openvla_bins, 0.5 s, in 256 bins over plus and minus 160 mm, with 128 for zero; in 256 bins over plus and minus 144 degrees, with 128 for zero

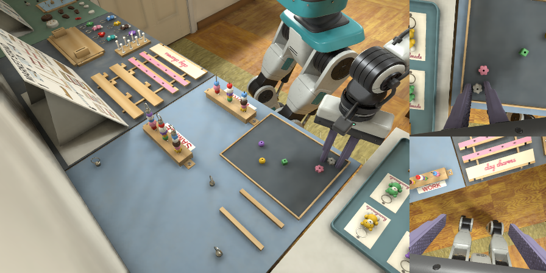R 60 -442 758, 8 64 76, -30 -72 63, 128. L 307 55 638, 8 64 76, -84 -37 40, 25. Base. Camera 565, -8 -64 -77

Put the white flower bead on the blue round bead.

128 128 128 128 128 128 255 125 122 124 128 128 128 21 128 128 128
